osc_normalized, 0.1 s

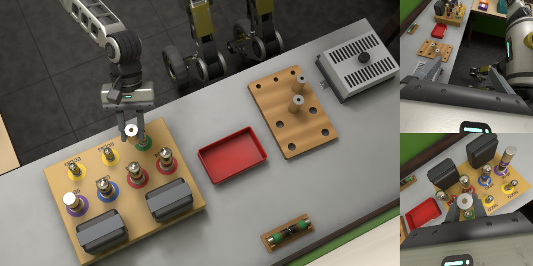R 492 -509 984, 63 -23 -74, -34 -94 -1, 28. L 258 157 1147, 13 -80 -59, -99 -10 -8, 110. Base. Camera 857 -545 1989, -29 17 -94, 41 91 4

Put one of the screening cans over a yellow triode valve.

[-0.008, -0.145, 0.014, -0.004, 0.003, -0.044, 1.00, 0.000, 0.000, 0.000, 0.000, 0.000, 0.000, -1.00, 0.000, 0.000, 0.000]
